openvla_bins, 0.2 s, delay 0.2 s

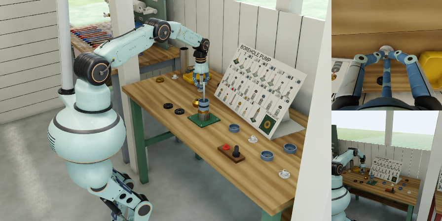R 204 -142 1975, 6 87 49, 3 -49 87, 10, tips 0 -14 147, 11 7 147, -11 7 146. Base. Camera 880, -6 -87 -49

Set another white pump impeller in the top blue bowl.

127 120 102 128 128 128 0 128 128 128 127 127 128 129 127 128 128 128 128
